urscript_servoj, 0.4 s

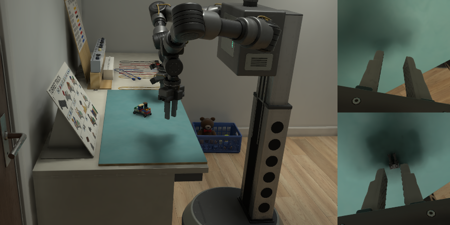R joints 92 31 -122 126 -62 -16 31, 389 -227 52, 0 0 -100, -53 -85 -1, 21. L joints 105 32 -125 127 -61 -6 -48, 412 233 115, 0 0 -100, -74 -67 0, 30. Torso joints 763. Base. Camera 610 1609 668, -13 -92 -36, -99 12 4
servoj([1.6126, 0.5477, -2.1359, 2.1920, -1.0903, -0.2801, 0.5482]) # right
rq_move(205) # right
servoj([1.8261, 0.5505, -2.1793, 2.2145, -1.0577, -0.0962, -0.8325]) # left
rq_move(185) # left
set_torso([0.763])
set_base([0.000, 0.000, 0.0000])

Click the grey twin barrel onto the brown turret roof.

servoj([1.6139, 0.5488, -2.1357, 2.1932, -1.0908, -0.2793, 0.5483]) # right
servoj([1.8298, 0.6296, -2.1878, 2.2514, -1.0782, -0.1122, -0.8770]) # left
set_torso([0.762])
set_base([0.000, 0.000, -0.0002])
